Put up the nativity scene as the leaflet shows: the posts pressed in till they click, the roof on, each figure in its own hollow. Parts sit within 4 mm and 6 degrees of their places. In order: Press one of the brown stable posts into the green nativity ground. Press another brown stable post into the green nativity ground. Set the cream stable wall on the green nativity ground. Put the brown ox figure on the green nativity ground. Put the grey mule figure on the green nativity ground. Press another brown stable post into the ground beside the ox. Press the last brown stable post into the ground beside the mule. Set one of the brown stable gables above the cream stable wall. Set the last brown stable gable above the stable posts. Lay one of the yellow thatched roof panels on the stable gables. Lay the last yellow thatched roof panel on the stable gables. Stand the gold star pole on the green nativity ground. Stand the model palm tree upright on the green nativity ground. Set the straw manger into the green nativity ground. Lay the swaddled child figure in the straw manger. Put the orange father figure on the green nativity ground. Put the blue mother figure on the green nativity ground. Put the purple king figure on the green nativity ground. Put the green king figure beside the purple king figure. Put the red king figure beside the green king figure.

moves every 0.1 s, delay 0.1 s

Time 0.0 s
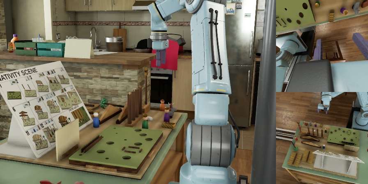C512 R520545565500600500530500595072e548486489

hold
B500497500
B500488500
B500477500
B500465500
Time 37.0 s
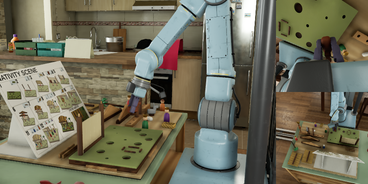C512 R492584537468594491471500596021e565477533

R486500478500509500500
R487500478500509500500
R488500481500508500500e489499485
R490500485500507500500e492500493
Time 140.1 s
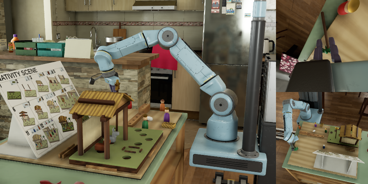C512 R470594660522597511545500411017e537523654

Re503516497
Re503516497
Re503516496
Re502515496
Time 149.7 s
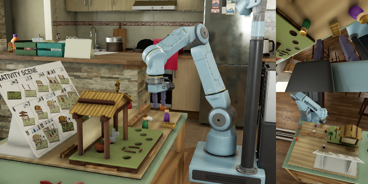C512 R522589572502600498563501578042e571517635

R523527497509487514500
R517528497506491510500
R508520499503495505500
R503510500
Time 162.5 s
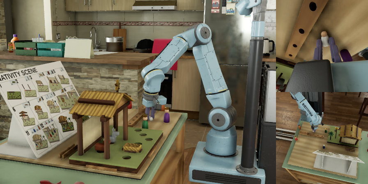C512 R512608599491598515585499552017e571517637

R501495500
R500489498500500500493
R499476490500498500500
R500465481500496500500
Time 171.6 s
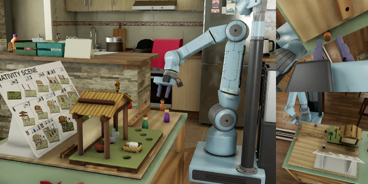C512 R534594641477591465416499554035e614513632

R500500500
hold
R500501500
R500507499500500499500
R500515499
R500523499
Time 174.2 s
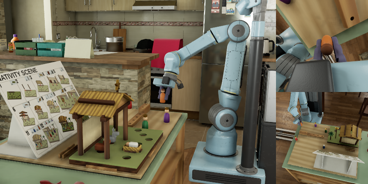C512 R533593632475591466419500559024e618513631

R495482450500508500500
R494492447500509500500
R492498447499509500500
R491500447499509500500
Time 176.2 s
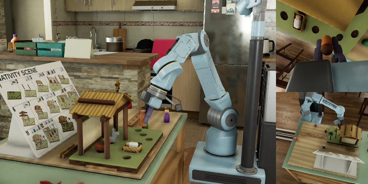C512 R505590520460591488472500596024e560526598

R492521483500503500500
R496512492
R499504498
R499501500
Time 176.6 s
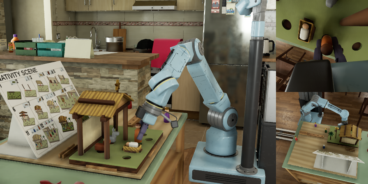C512 R501600511459591491477500597024e554533588

hold
hold
R500502500500501500500
R501504499
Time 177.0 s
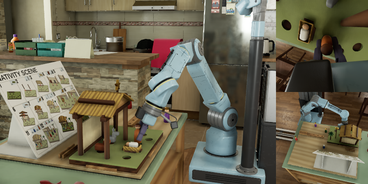C512 R501600511459591491478500598024e554533588

R501505499
R501504500
R500504500500500499500
R500504500
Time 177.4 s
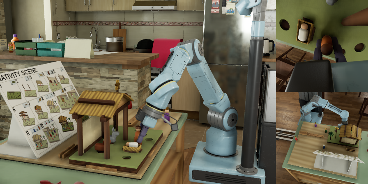C512 R502602511459591491478500598024e554533588

R500504500
R500502500500500500511
hold
R500502500
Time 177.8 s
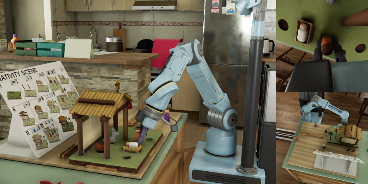C512 R501603511460591491478500598033e553533587

hold
hold
R501499499
R501497497
R501494497
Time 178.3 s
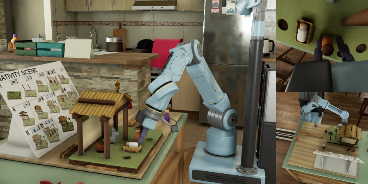C512 R502603511460591491478500598035e553534587

R500489499
R500478500
R500468501
R501467502
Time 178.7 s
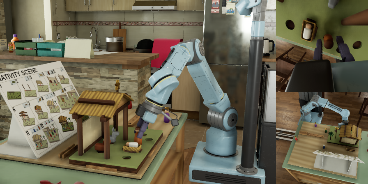C512 R502596510460591491478500598035e555533588

R502473505
R504485515500499500500
R507494527500498500500e510485526
R509498539500497500500e514481535
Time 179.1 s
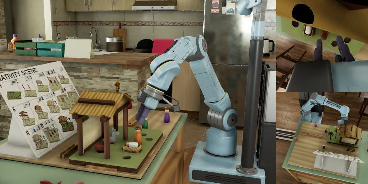C512 R503586515460591490477500597035e558529591

R509499547500496500500
R506499551500496500500
R501500550500496500500
R494500550500496500500
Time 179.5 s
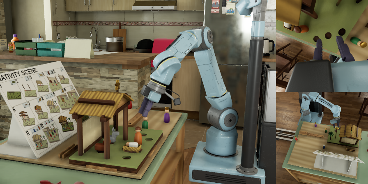C512 R506586536460591488472500596035e567520607

R489500549500496500500
R480500546501496500500
R472500542501496500500
R465501536500496500500
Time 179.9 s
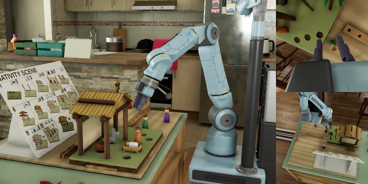C512 R498586559461591485465500594035e575516619

R459501530500496500500
R455500524500496500500
R452500519500496500500
R451501514500496500500
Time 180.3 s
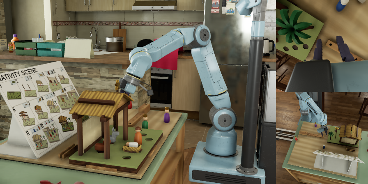C512 R478586570462591483459500591035e563520624

R453504509500497500500
R461510506500497500500
R470516503
R482515501500499501500
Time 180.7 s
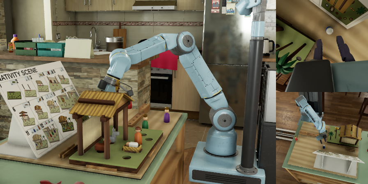C512 R462589573464591481455501589035e550526625

R491510500
R498504501
hold
hold
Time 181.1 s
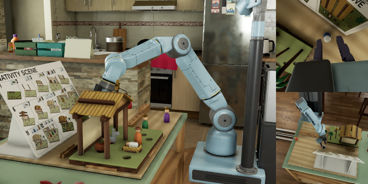C512 R459593573463591481454500589035e545529625

hold
R500506499
R501513498500499500500
R501520499
R500523500
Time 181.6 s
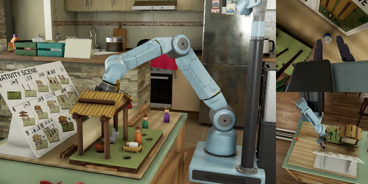C512 R459597573463591480453500588035e544530625

R500522500
R500519500e493505503
R499512501
R499507502
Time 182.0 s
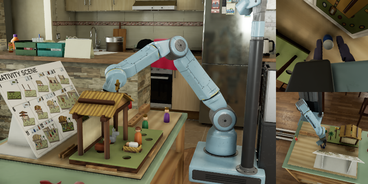C512 R459606573463591480453500588035e541532626

R500502501
hold
R500500501500500500484
R500500500
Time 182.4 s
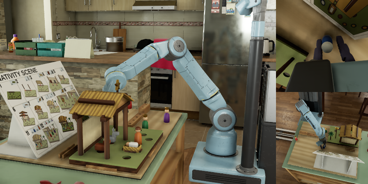C512 R459607573463591480453500588035e541532626

hold
hold
R500499500
R500495500
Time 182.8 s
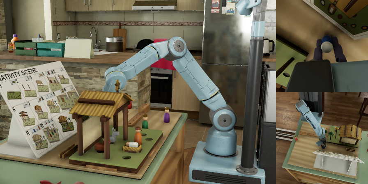C512 R458607573463591480453500588024e541532626

R501489500500500500490
R506476500500501500500
R513463498
R524456496500501500500
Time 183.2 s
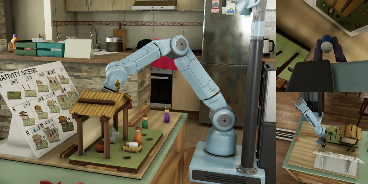C512 R461597573463591481454500589024e546529626

R531458494500502500500
R536460492500502500500
R538462489500502500500
R541466485500502499500
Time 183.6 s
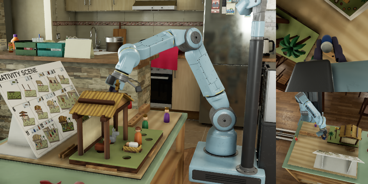C512 R477579570462590482457500590024e563520624

R542473481500503499500
R542483475500503500500
R543492468500503500500
R539497462500503499500
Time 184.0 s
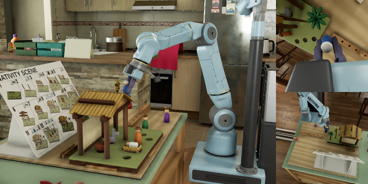C512 R493570561461590483461500592024e574516621

R535500458500503499500
R527500454500503500500
R521500450500503500500
R513501448500503500500
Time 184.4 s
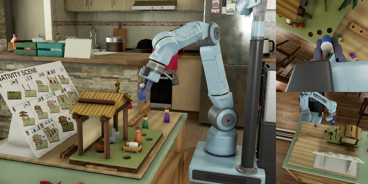C512 R508570539461591486466500594024e574517613

R506501447500503500500
R500503445500503500500
R495506446499503500500
R490515450499503500500
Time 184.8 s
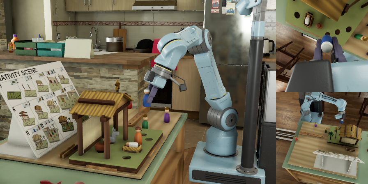C512 R509571518460591488470500595024e565522601

R486524455500503500500e475530459
R483531460500502501500e477532461
R482536463499502501500
R481537465499502500500
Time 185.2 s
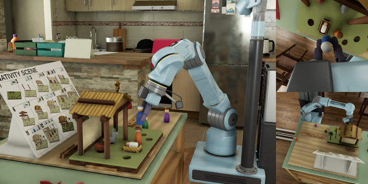C512 R503582498460591489474500597024e554536582

R479536468500503500500
R480533473
R485526479
R490515488499501501500
